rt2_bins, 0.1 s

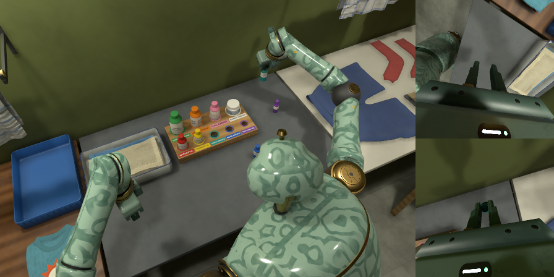R 708 -471 122, 41 -18 -89, -34 -94 3, 16. L 480 285 191, 1 0 -100, 100 -6 1, 25. Base. Camera 63 326 967, 48 -36 -80, -64 -77 -4

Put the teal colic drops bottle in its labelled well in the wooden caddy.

0 124 134 130 129 127 129 227 128 128 128 128 128 128 196 128 128 128
